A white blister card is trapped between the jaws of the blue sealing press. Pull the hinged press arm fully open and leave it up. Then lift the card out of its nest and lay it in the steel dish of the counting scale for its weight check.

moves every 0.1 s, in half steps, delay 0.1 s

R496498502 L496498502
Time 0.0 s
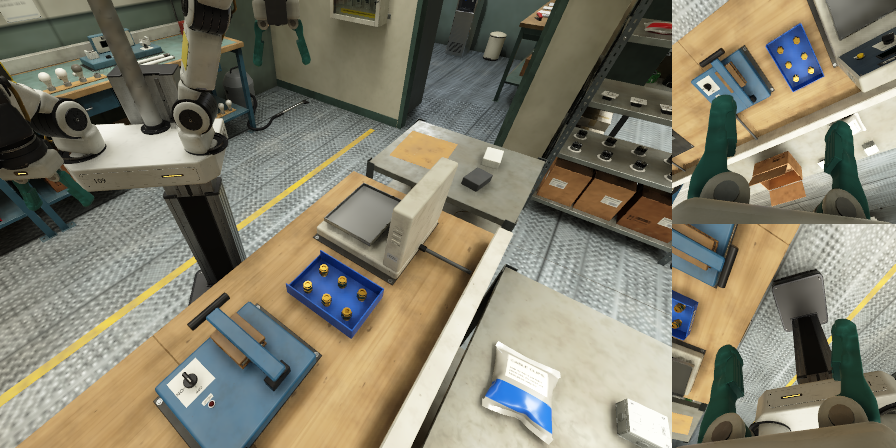C546 R380594354500600500401500487072e316550400 L478549403500600500599500513072e431537453

L495504498
L492516493499504498500
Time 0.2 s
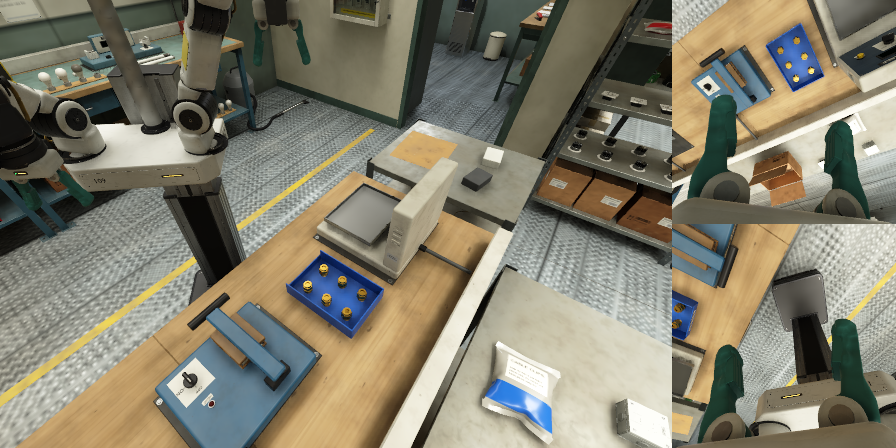C546 R379594354500600500401500487072e316550400 L478549403500600500599500513072e431537453

L486536480499508498500
L479558466498512496500
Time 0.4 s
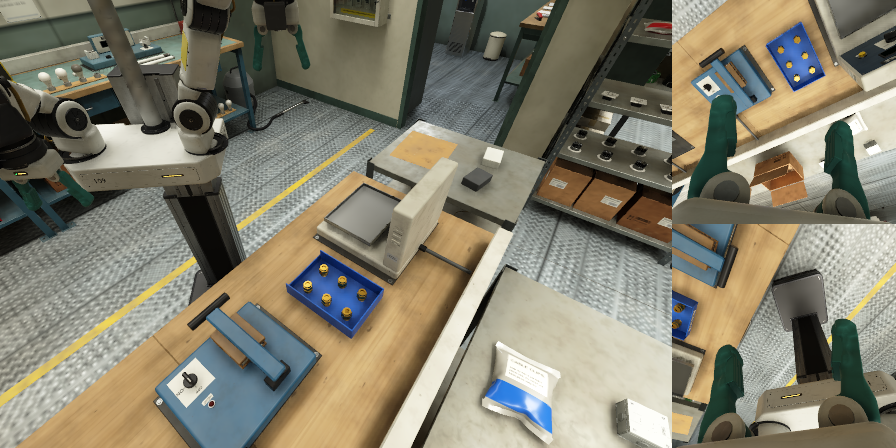C546 R380594354500600500401500487072e316550400 L478552401501600500599499512072e431537454

L474578457498514496500
L472588452497516495500e485494505
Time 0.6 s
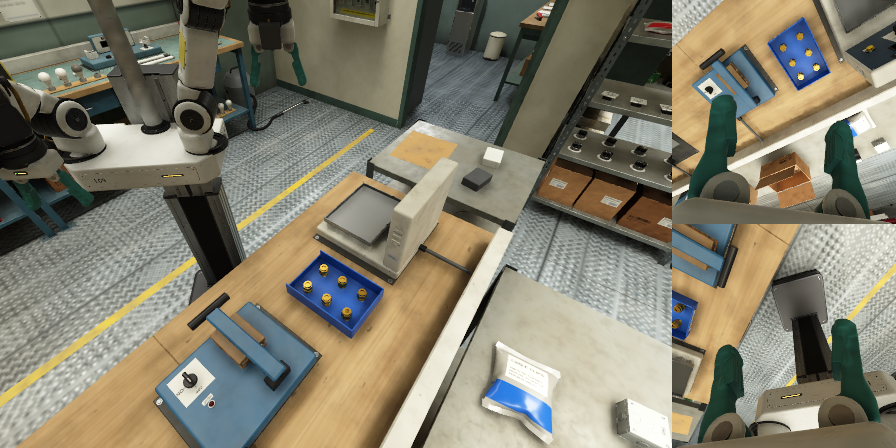C546 R380594354500600500401500487072e316550400 L476559397502600500600498507072e428536454

L468594449497518495500
L467596452497518495500
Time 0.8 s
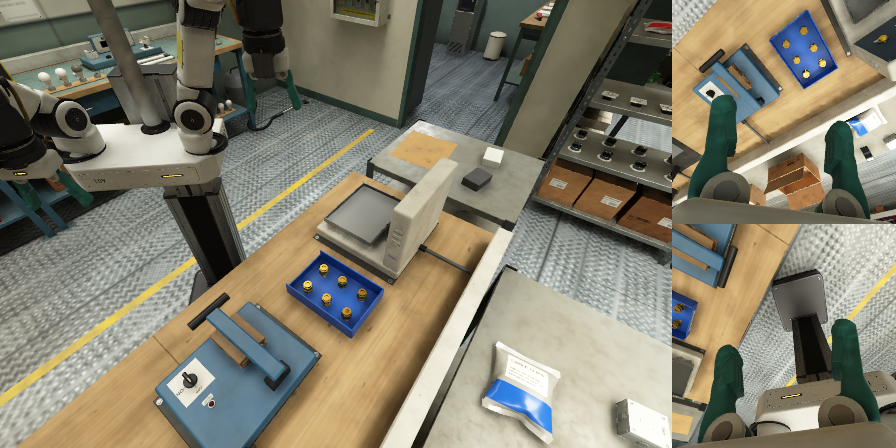C546 R379594354500600500401500487072e316550400 L473569392503600499600497501072e426535455

L463598453497518495500
L462598454497518495500
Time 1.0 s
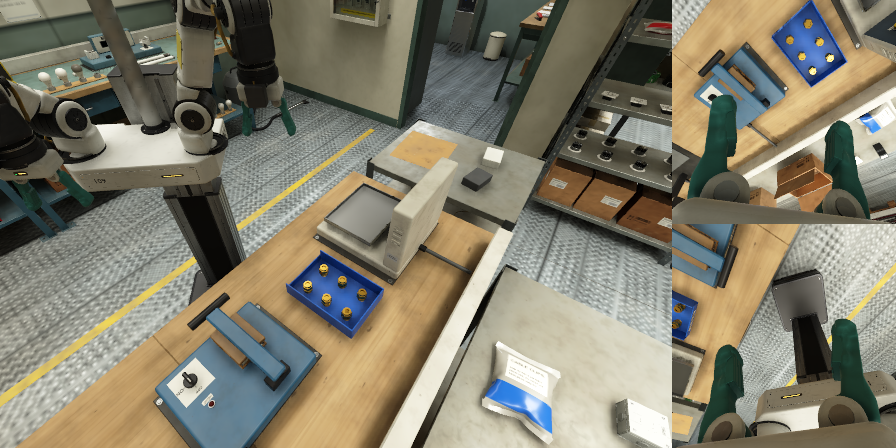C546 R380594354500600500401500487072e316550400 L470579387505600499600495495072e426535455

L461598457497518495500
L460598460496518496500
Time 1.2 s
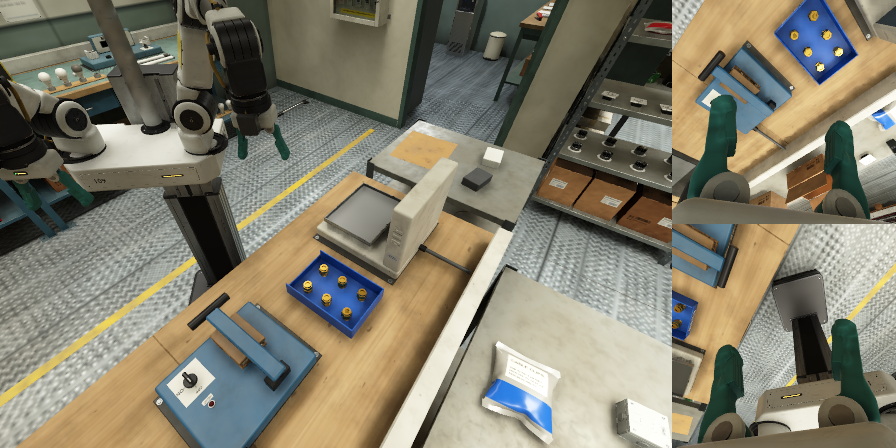C546 R380594354500600500401500487072e316550400 L466590382506600499599494489072e427536454

L456600461496518496500
L455600464497518495500e534516479
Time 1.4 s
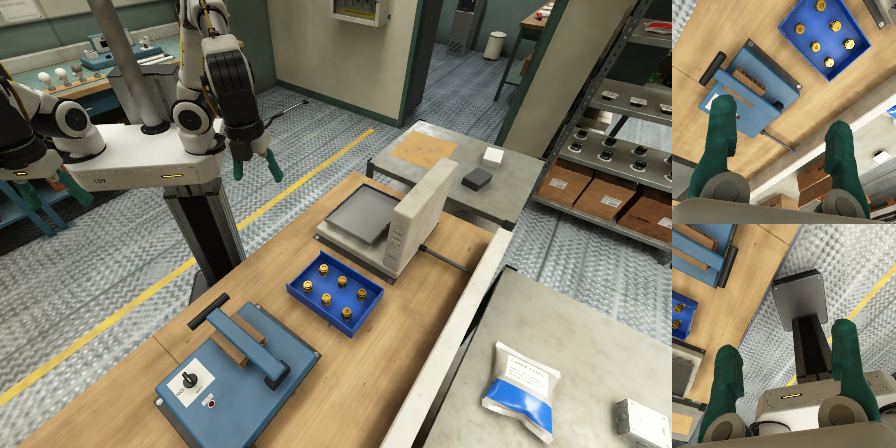C546 R379594354500600500401500487072e316550400 L463600378508600497598492483072e429536452

L454600467497520495500e536520473
L454600469497520495483e532524466
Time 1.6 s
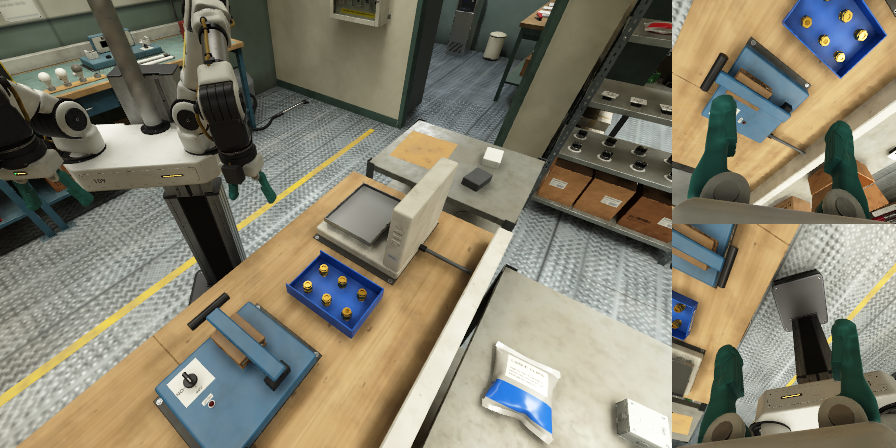C546 R379594354500600500401500487072e316550400 L458611374509600497597490477072e432538450

L450600471497518495500e528526462
L447600475497518495500
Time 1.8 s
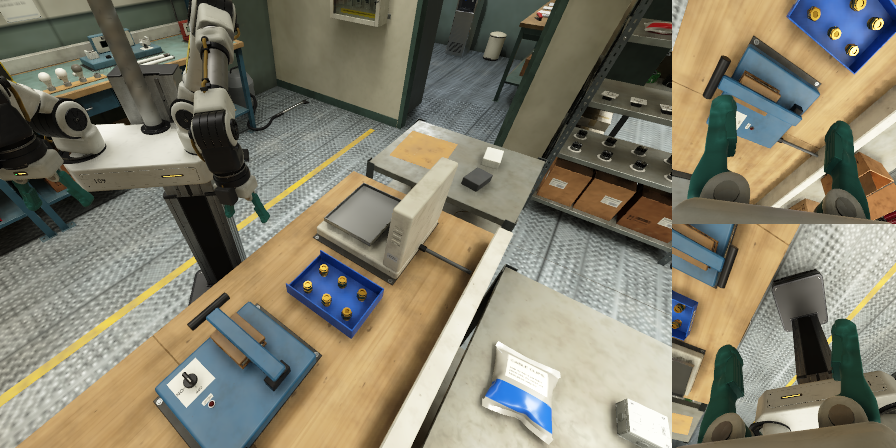C546 R380594354500600500401500487072e316550400 L454621370510599496595489470072e435540447

L446602477496518496500
L445600480496520496500
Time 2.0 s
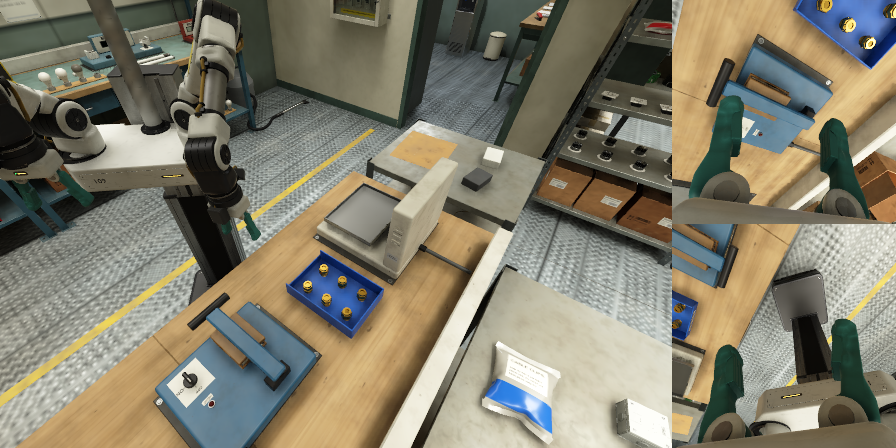C546 R380594354500600500401500487072e316550401 L449632368512599494593487464055e438543442

L445600483497520495500e502530437
L443600484497518495500e470520421
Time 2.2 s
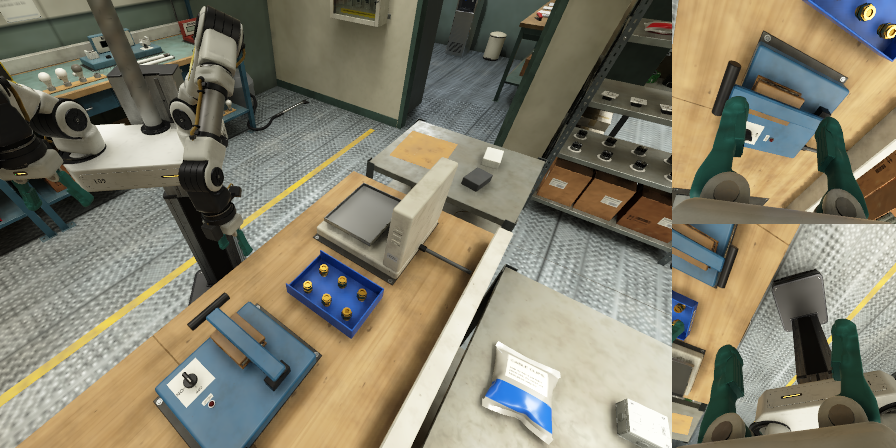C546 R380594354500600500401500487072e316550401 L444642365513599493590485458055e440547437

L442598486497518495500e437514413
L439598490497518495500e414516409
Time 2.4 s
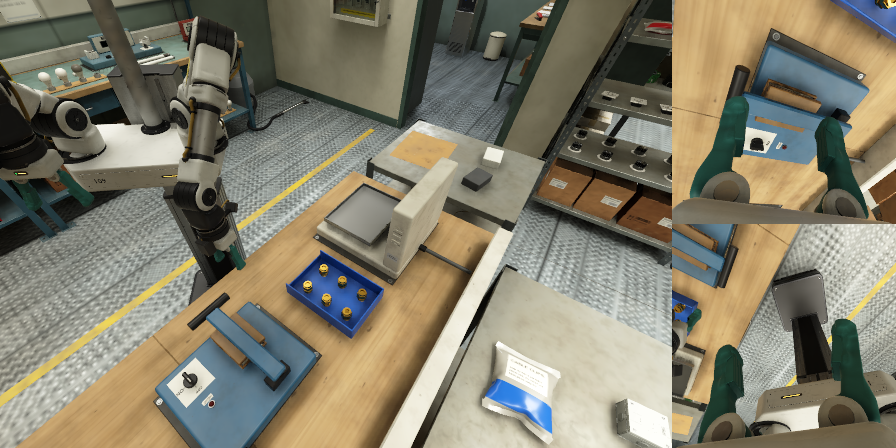C546 R380594354500600500401500487072e316550401 L439653364514599492587484453055e438549429

L441592494496518493500e409524416
L446584495496516493500e409532425
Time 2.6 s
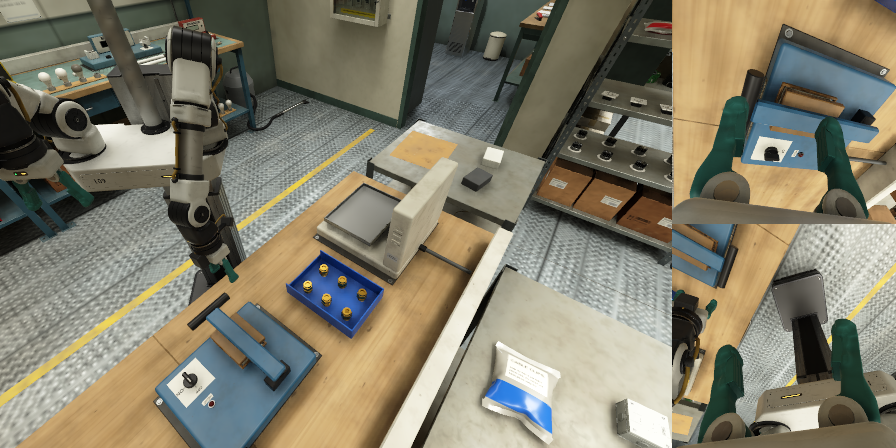C546 R379594354500600500401500487072e316550400 L433663362514598490583483448055e430551419

L457568499497514495500e424532442
L471544501498510496500e446526462
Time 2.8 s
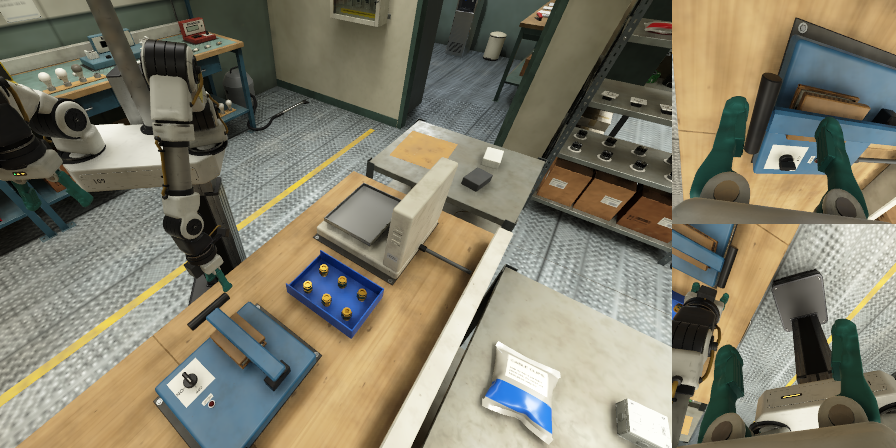C546 R379594354500600500401500487072e316550401 L427672362516598489580481443055e422554412

L485522501
L494508501
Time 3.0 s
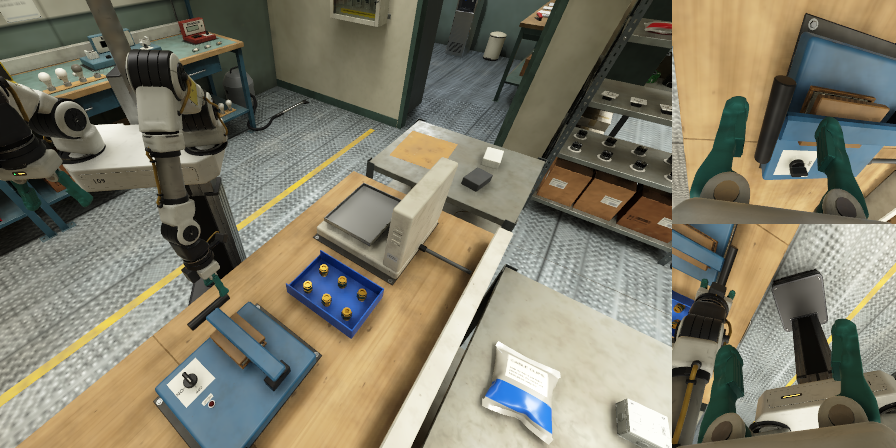C546 R379594354500600500401500487072e316550401 L425676362516598488578480441055e416557408

hold
L499498503
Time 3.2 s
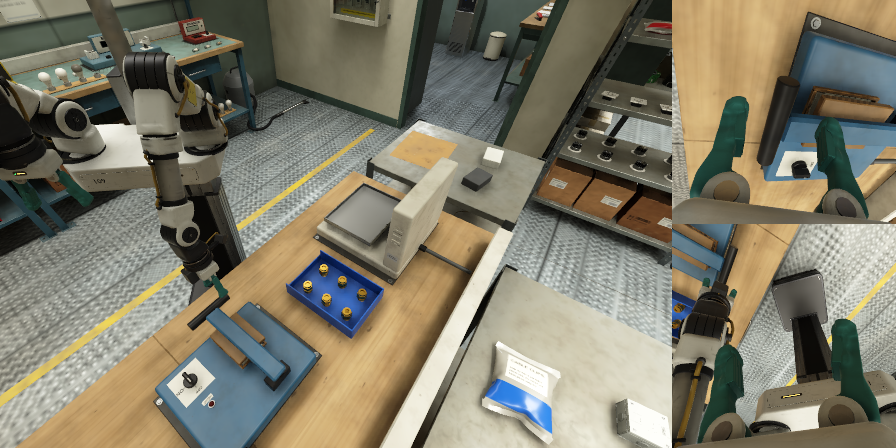C546 R379594354500600500401500487072e316550401 L425677362517598488578479441055e414557407

hold
L498500501500500500481
L500512500
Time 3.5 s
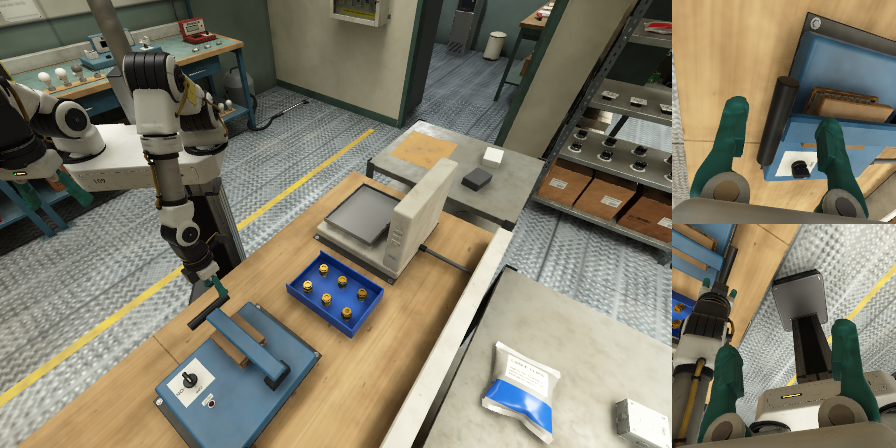C546 R379594354500600500401500487072e316550401 L425677362517598488578479441055e414557407

L504528498
L509550496
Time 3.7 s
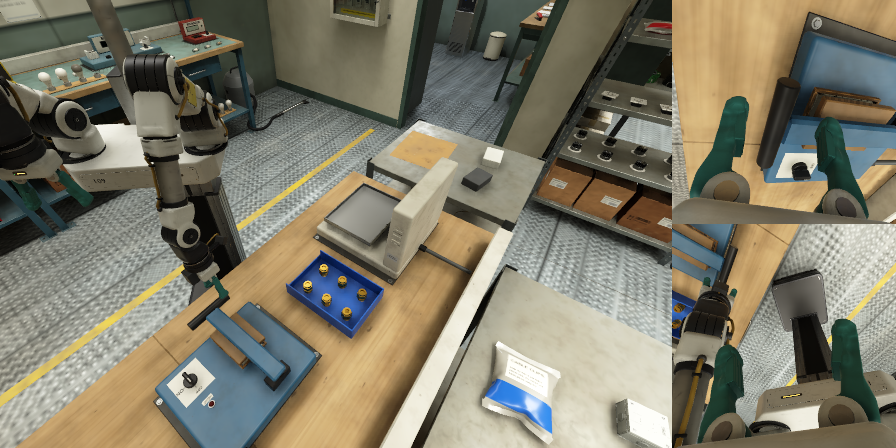C546 R379594354500600500401500487072e316550401 L425678361517598488578479441055e414558406

L510562493
L508554494
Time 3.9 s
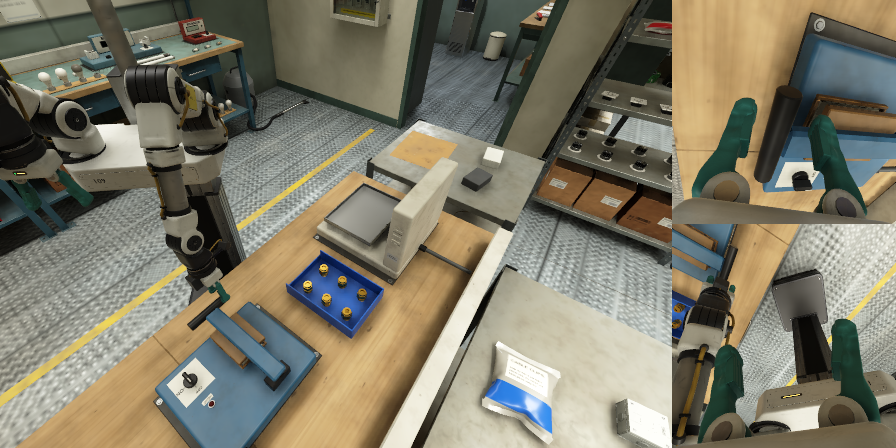C546 R379594354500600500401500487072e316550401 L426684361516598488578480441036e414562403

L505536497
L503516501
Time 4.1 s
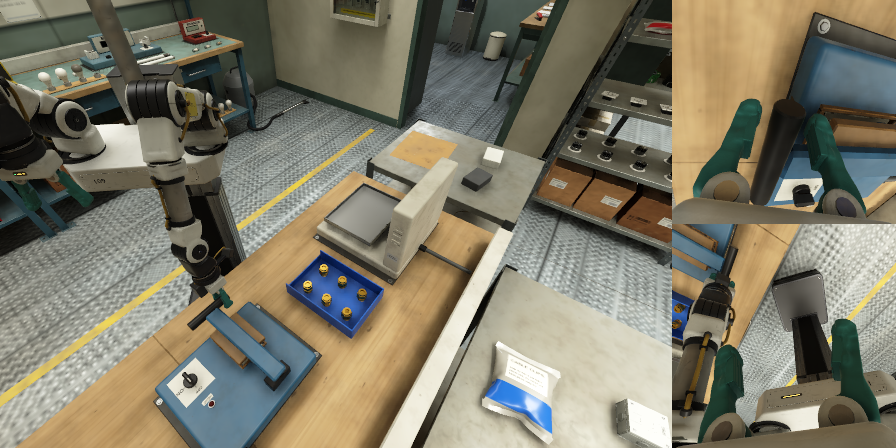C546 R379594354500600500401500487072e316550401 L427690360516598488578480441036e414567400

L499504503
hold
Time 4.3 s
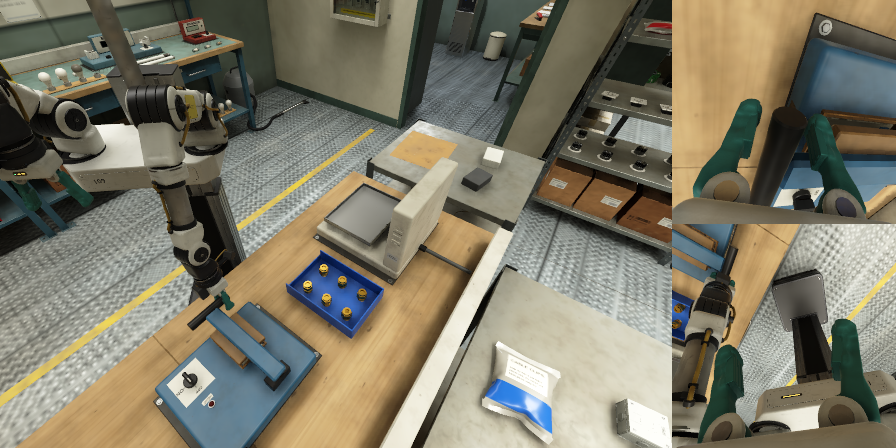C546 R379594354500600500401500487072e316550401 L427691360516598488578480441036e414569399

L499498503500500500476
hold
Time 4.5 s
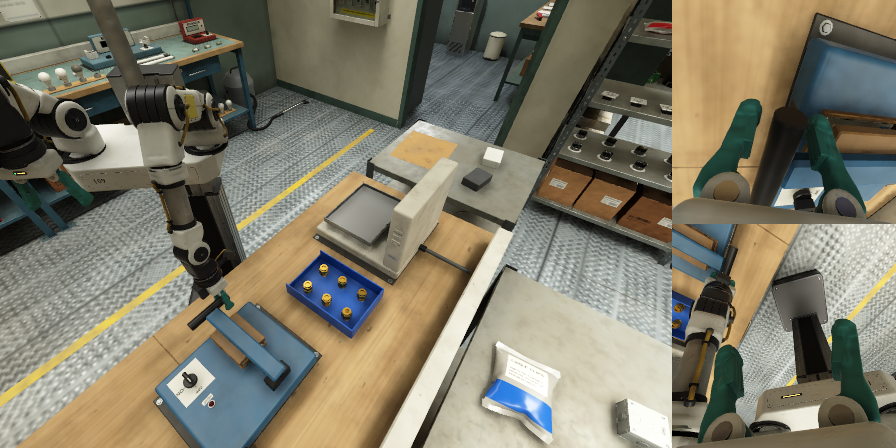C546 R379594354500600500401500487072e315550401 L427691360516598488578480441036e413569399

hold
hold
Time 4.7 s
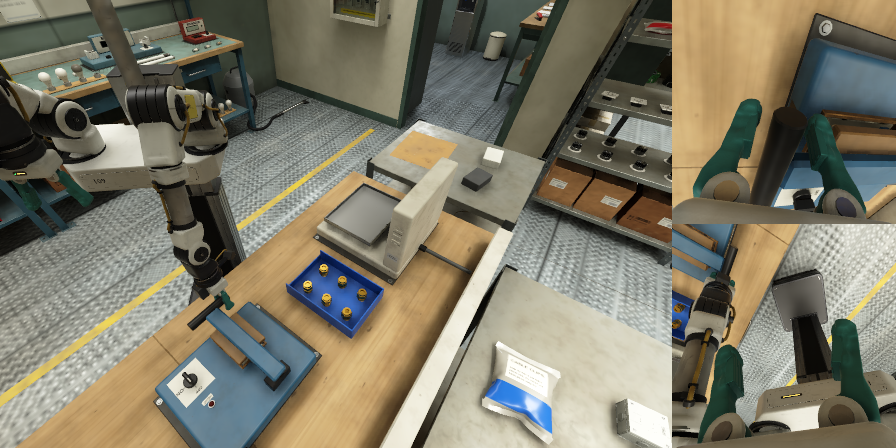C546 R379594354500600500401500487072e316550401 L427691360516598488578480441036e414569399

hold
hold
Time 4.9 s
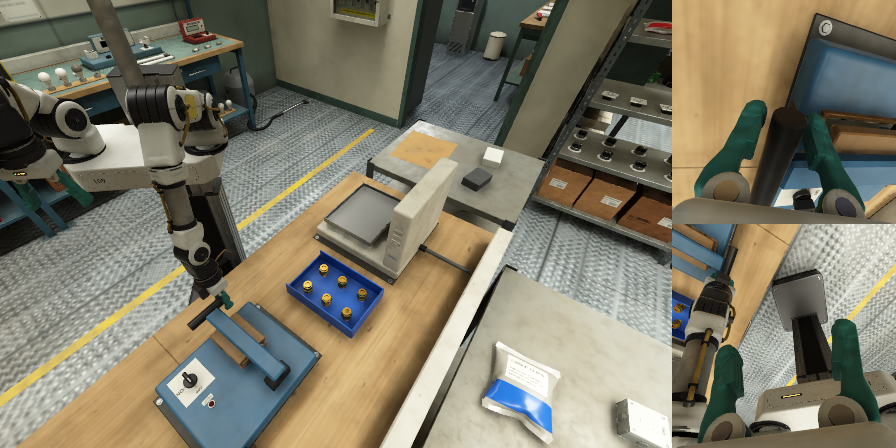C546 R379594354500600500401500487072e316550401 L427691360516598488578480441018e414569399

hold
hold
L496494502497500499493
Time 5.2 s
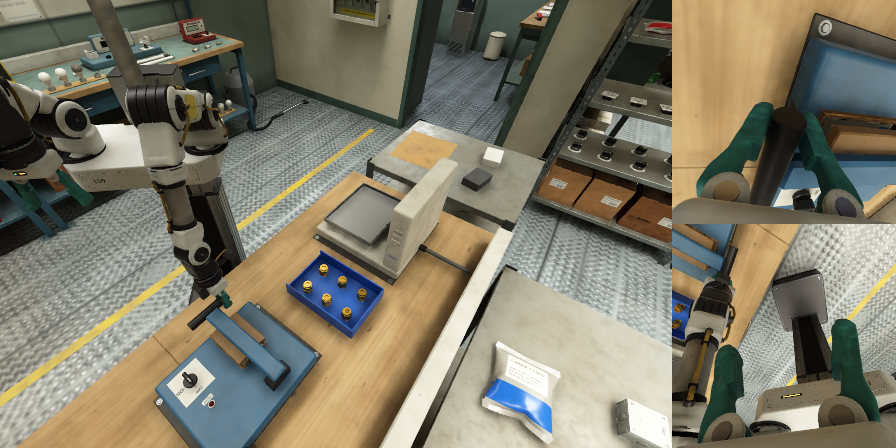C546 R379594354500600500401500487072e316550401 L427691360516598488578480441017e414569399

L498486501
L498470501496500497500
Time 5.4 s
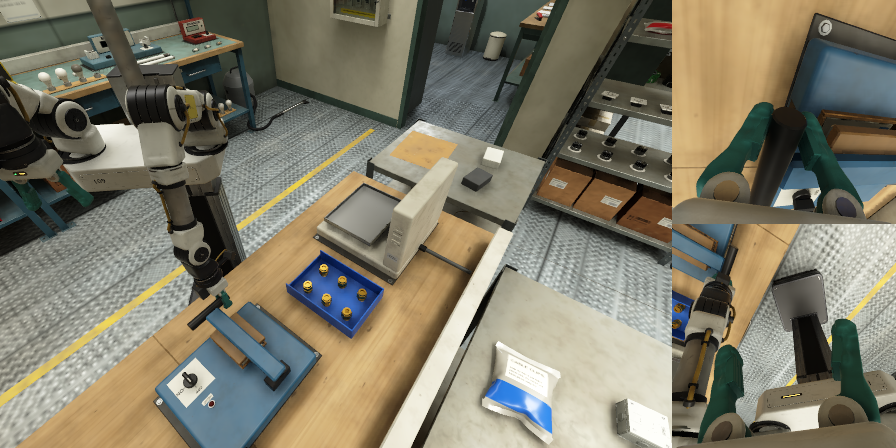C546 R379594354500600500401500487072e316550401 L427691360516598488578480441017e413569399

L502444499492500497500
L506422495488500495500
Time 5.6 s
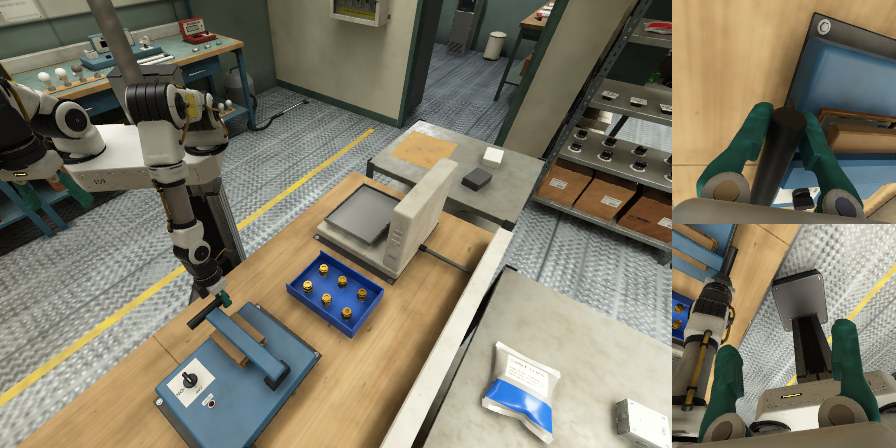C546 R380594353500600500401500487072e316550401 L427689360516598488578479441017e413567400

L514402488487502493500
L521390483487502493506
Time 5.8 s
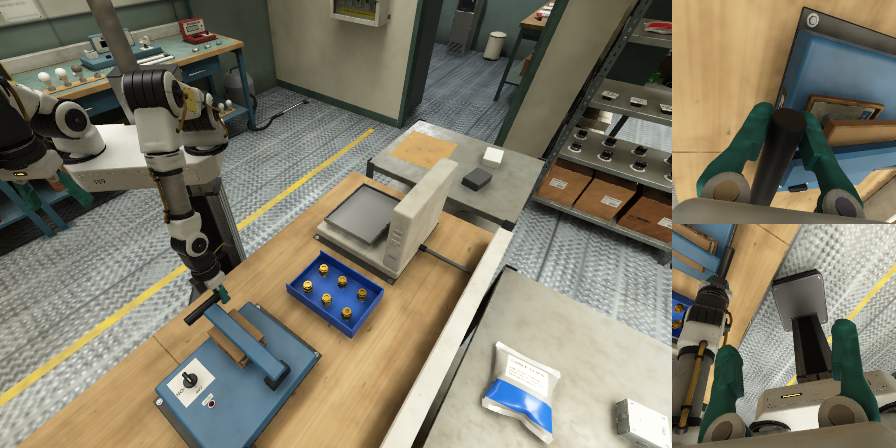C546 R380594354500600500401500487072e315550401 L428682359517597484578477441016e413562403

L530386476485502492504
L537392471485502492506
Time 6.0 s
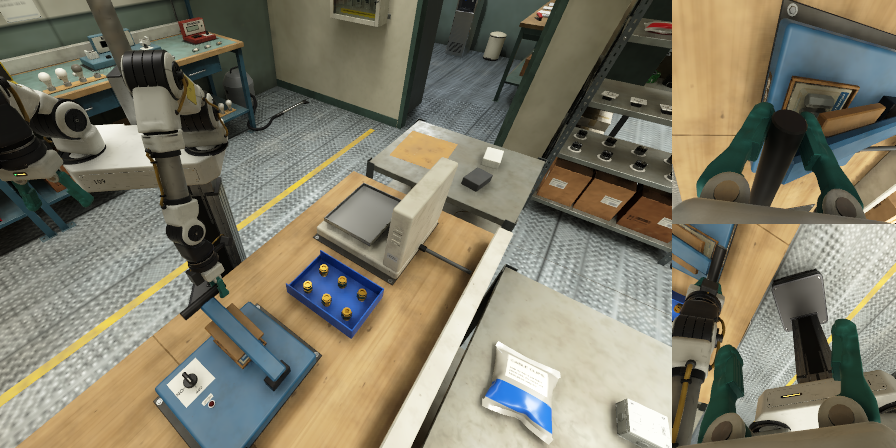C546 R380594353500600500401500487072e315550401 L430671357519596481577473442016e414555409

L544398463483502493504
L550402457483502493500
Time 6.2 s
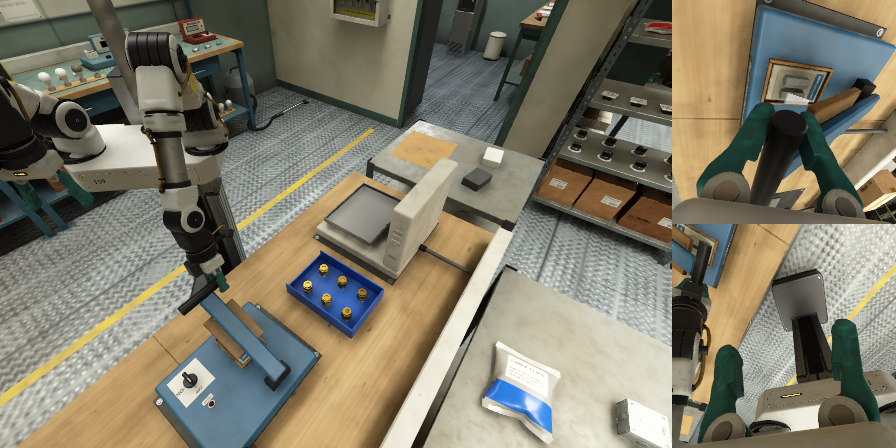C546 R380594354500600500401500487072e315550401 L434661354521595476576469442016e416549415

L558406451485502492500
L565414447486504494500
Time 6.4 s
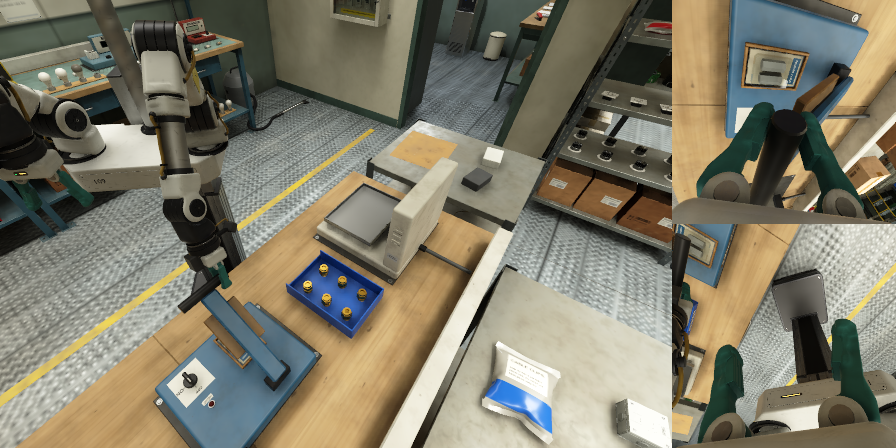C546 R380594354500600500401500487072e315550401 L439652350522593471575464444017e418546419

L572424442486504494500
L576432438486504494500
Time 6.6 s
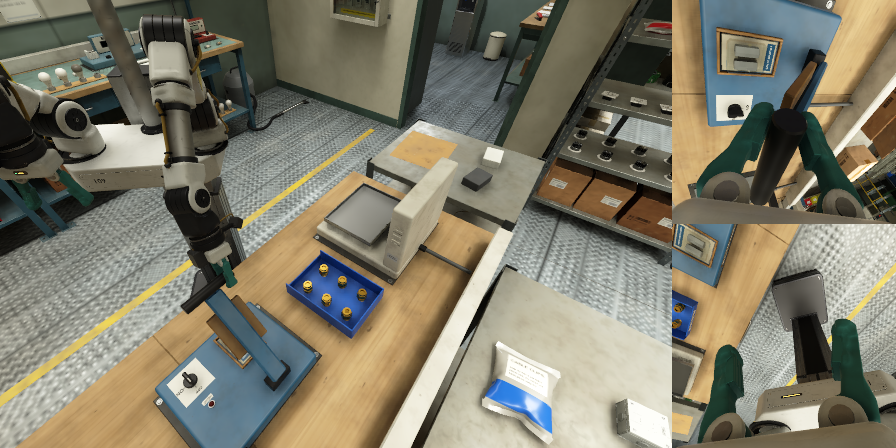C546 R379594354500600500401500487072e315550401 L446643345524591467573461444017e421546421

L578442437485504492500
L583452434483502493500e545532487
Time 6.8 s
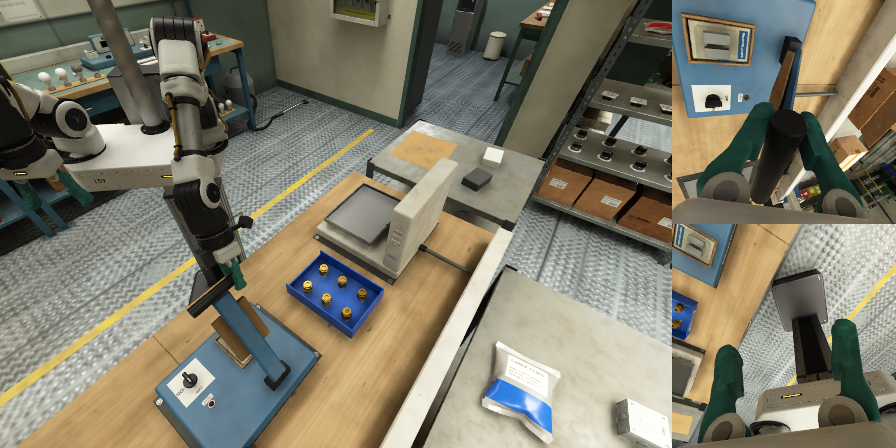C546 R380594354500600500401500487072e316550401 L454637338525590463572458445017e425547422

L583462434485502492500e556544481
L585470433485504492500e556556479
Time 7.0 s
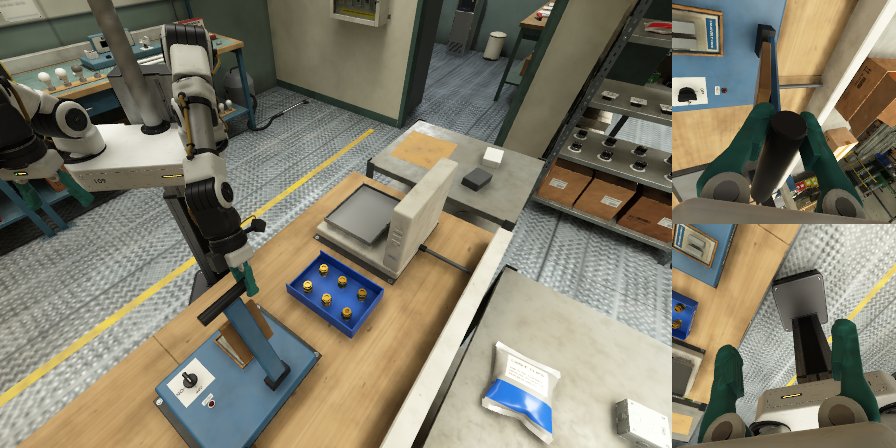C546 R380594354500600500401500487072e316550401 L463632332526587459570454446016e430550420

L578480437485504492500e548560476
L569488446485502492500e541564475
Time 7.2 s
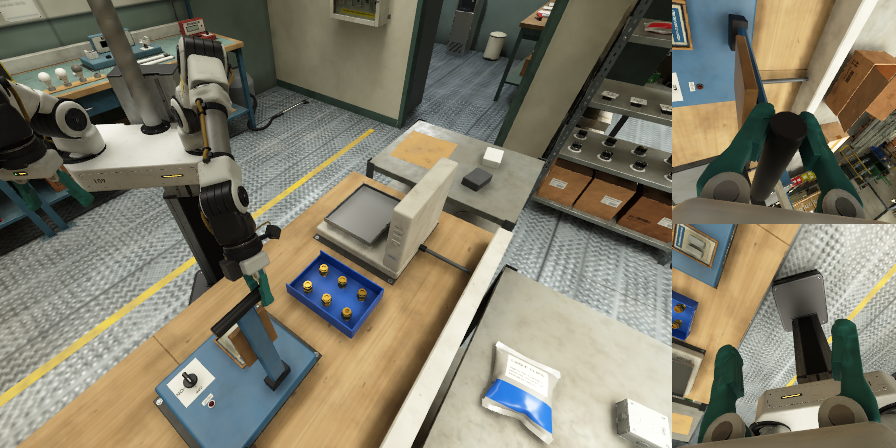C546 R380594354500600500401500487072e315550401 L472630325527585455569450447016e436556418

L551492459487500493500e528552480
L534494474491500496500
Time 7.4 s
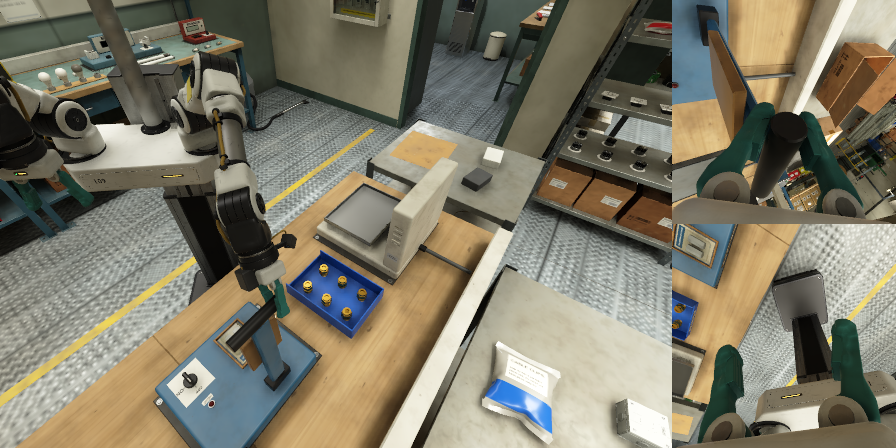C546 R380594354500600500401500487072e315550401 L479629319528583451567447448016e441562416

L521490483494502496500
L516492488
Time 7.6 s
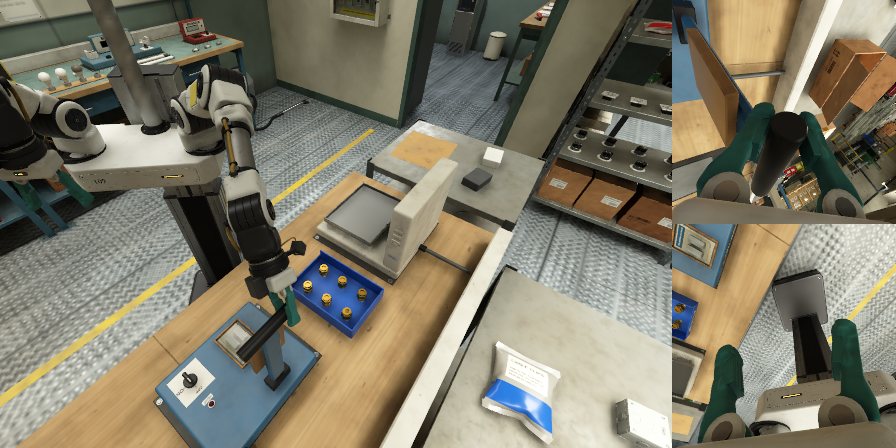C546 R380594354500600500401500487072e315550401 L484629315529581449566445449016e443567414

L513492491496500496500
L509492496
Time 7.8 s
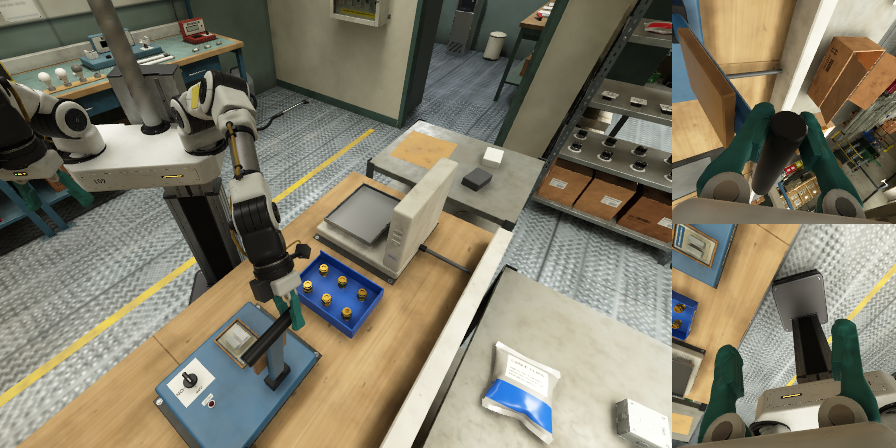C546 R380594354500600500401500487072e315550401 L486630314529581449566444449016e444569413

L504492498
L501492502497500499500
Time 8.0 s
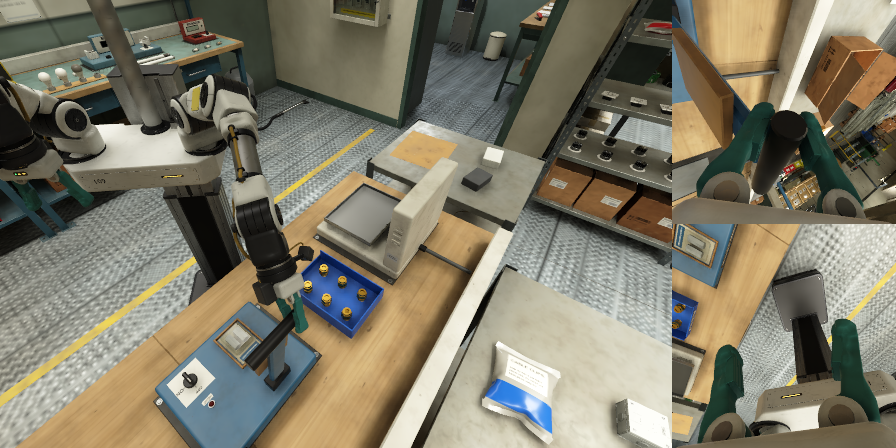C546 R380594354500600500401500487072e315550401 L487630313529580448565444450016e444570412

hold
hold
